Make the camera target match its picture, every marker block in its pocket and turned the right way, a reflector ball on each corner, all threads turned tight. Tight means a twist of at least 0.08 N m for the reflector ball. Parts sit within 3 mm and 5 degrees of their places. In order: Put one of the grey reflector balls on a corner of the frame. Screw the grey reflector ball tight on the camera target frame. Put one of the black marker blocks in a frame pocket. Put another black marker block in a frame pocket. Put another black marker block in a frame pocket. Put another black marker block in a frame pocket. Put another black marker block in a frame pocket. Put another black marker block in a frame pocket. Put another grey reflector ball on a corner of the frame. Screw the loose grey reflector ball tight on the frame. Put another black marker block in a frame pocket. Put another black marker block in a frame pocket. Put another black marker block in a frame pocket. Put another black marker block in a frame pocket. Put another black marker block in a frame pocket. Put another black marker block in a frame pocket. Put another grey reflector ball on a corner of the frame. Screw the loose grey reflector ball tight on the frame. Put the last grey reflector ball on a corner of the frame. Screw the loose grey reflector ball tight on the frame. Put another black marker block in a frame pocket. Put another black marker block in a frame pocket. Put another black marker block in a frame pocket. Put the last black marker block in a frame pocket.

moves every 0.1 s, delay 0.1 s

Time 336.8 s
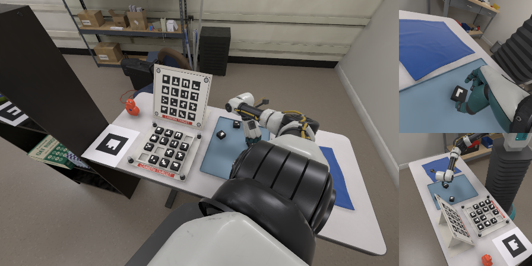C551 R570669372520598504523500403037t515511624i515582626m506543574r490541566l479540559e569591323 E450551

hold
hold
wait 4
R498498498
hold
hold
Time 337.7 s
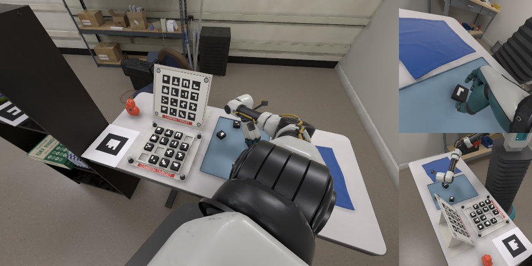C551 R570670372520598505523500403037t515511624i515582626m506543574r490541566l479540559e568594322 E450551

hold
R500506499t500505500i500495500
R500513499
R499513498i500495500
R498506498t500504500i500494500
R499501499t500504500i500494500
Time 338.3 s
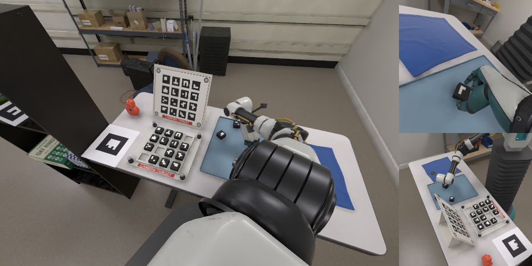C551 R570675372520598504523500403029t515516624i515577626m506543574r490541566l479540559e564599321 E450551

R499499499i500494500
Rt500504500i500494500
Rt500504500i500499500
Ri501495499
R500496498t500511498i501488497m500500498r500500497l500500498
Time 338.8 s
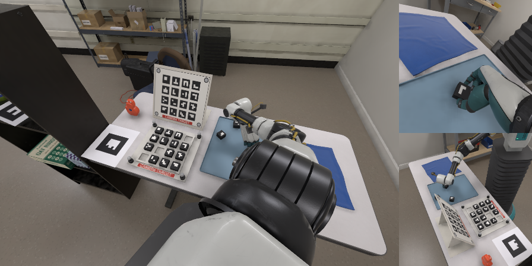C551 R570676372520598505523500403024t516519625i515572626m506543574r490541566l479540559e563599321 E450551

R500488499t501517496i502481495m500500497
R500478499t501518496i502481495m500500497r500500497l501500497
R499467500t501519496i503480495m500500497r500500497
R497462499500502500500m500500497r500500497l501500498
R488468500501508500500m500500497r500500497l500500498
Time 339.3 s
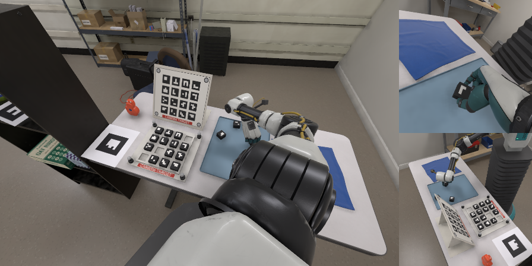C551 R570667372521598505523500403021t515520624i515569625m506544570r490540562l479540556e569592322 E450551

R476478501503516500500m500500497r500500497l500500498
R462489504504527500500
R451495506505535500500m500500497r500501497l500501498
R443499506505541500500
R440498506505543500500
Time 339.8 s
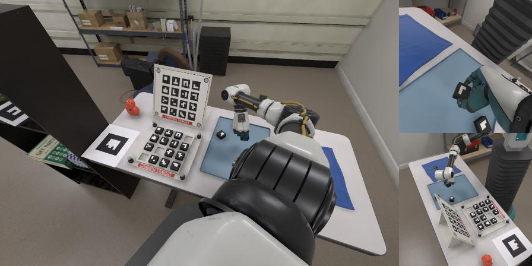C551 R551660374523597501476507403022t515520624i516569626m507544565r490541558l479541553e566587327 E450551

R438498506505544501500t502520495m500501498r499501498l500501498
R438498506504543502500
R439498506503543503500
R438498505502544503500
R438498505501544504500
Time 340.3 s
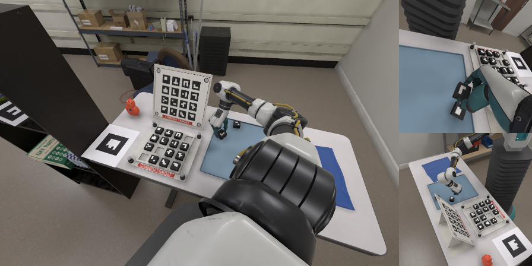C551 R520660377518598491416510447022t515521624i516570626m507545563r490542556l478542551e563590328 E450551

R438499505500543505500
R440499505499541505500
R442500504498540505500
R449502503498535505500
R457506503499529505500
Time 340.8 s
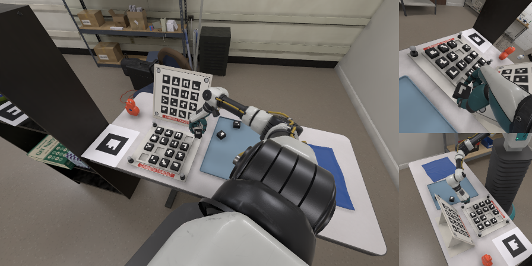C551 R491660380501598480401503513022t515521624i516570626m507545563r490542556l478542551e560598324 E450551

R471515502500519503500
R484522500500511502500
R493522499
R498518499
R500509499
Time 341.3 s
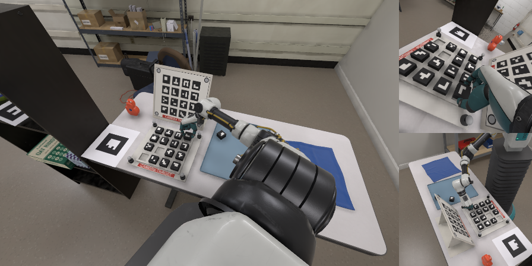C551 R482668380493598480405500531022t515521624i516570626m507545563r490542556l478542551e554607320 E450551

R500503499
hold
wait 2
R500499500500501500500
R500501501500502500500
R500503501
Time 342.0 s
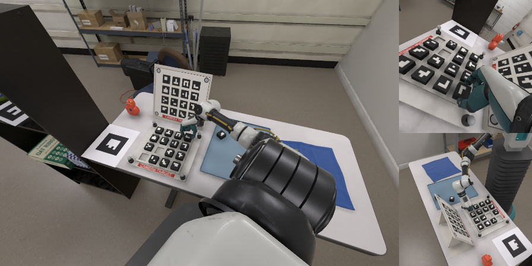C551 R482671381493598480405500532022t515521624i516570626m507545563r490542556l478542551e552609319 E450551

R499504500t503519496r500501500
R499505500
R499505499
R500504498
R500502499
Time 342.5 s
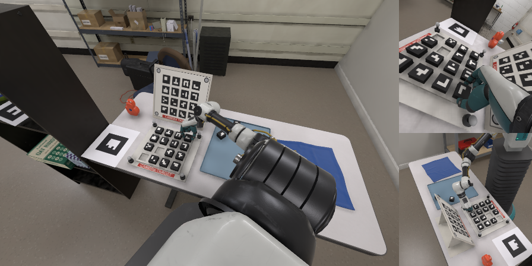C551 R482673381493598480405500533022t516520624i516570626m507545563r490542556l478542551e550610318 E450551

hold
hold
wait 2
Rt501515497i501485496
R499500499t500505499i500495499
Rt500499500i500501500
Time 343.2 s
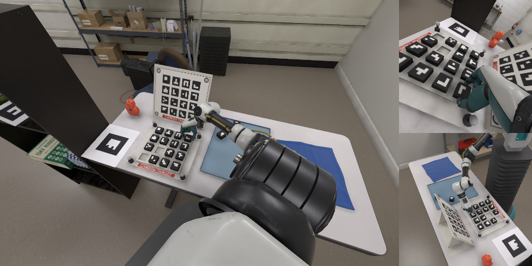C551 R482674381493598480405500533022t516520624i515569626m507545563r490542556l478542551e550610318 E450551

R500497499t500497500i501504500
R500489499t500496500i501506500
R500479500500501499500t500490500i501513500m500499505r500500503l500500503
R504469505500505498500t499493500i500510500m500500506r500499504l500499503
R509464510500511495500t499497500i499506500m500500506r500498507l501498506
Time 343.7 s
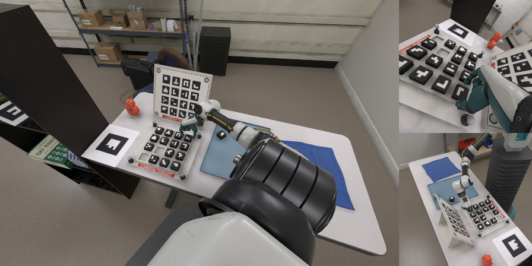C551 R483669381494598480406501534034t516513624i516579626m507544566r490542557l478541552e552609319 E450551

R515467514499519492500m500500506r500499504l500499504
R519475515499527489500i499499500m500499505r500500504l500500503
R522483511499533487500r500500502l500500502
R522487505499537487500r500500502
R523492500500541488500r500500502
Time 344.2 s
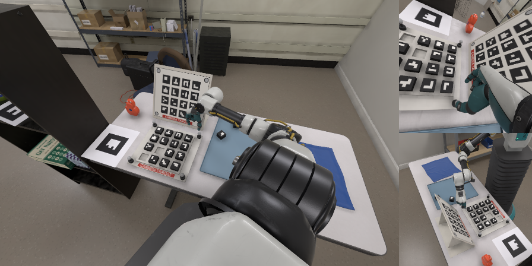C551 R493656388502598479434517573036t515512624i515582626m507543574r490541564l478540558e562600321 E450551

R524495498502543490500r500500502l501500501
R527498500504546493500r500499501
R529500504506547495500r500499501
R533502509507549497500l500499501
R537503513508550499500
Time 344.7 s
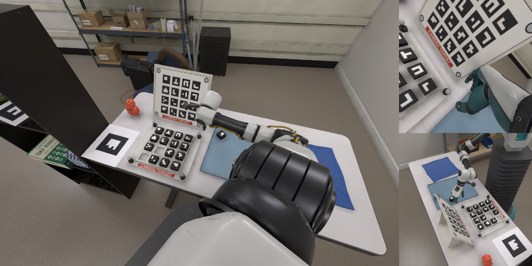C551 R505655390499599484499516599036t515512624i515582626m507543574r490540566l479540559e565602317 E450551

R541504517509550500500
R545505519510551500500
R547506521510550500500
R550507521509549500500
R553508520509550500500
